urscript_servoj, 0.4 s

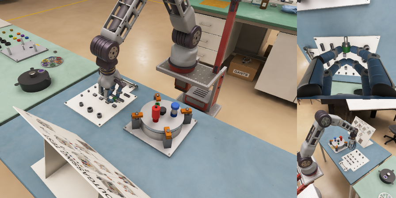R joints 3 32 100 -9 55 3, 809 -65 92, -12 -12 -98, 99 -2 -12, 16, tips 19 -16 146, 18 16 146, -18 5 145, -18 -6 145. Torso joints 421. Base. Camera 1277 475 665, -62 -45 -64, -60 80 2
servoj([0.0599, 0.5531, 1.7461, -0.1601, 0.9649, 0.0562])
rq_move(223)
set_thumb([0.019, -0.016, 0.146])
set_index([0.018, 0.016, 0.146])
set_middle([-0.018, 0.005, 0.145])
set_ring([-0.018, -0.006, 0.145])
set_torso([0.421])
set_base([0.000, 0.000, 0.0000])

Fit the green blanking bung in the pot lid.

servoj([0.0361, 0.5228, 1.7632, -0.0478, 1.0625, 0.8990])
rq_move(252)
set_thumb([0.019, -0.005, 0.142])
set_index([0.018, -0.001, 0.140])
set_middle([-0.018, -0.008, 0.139])
set_ring([-0.018, 0.008, 0.138])
set_base([0.000, 0.000, 0.0002])
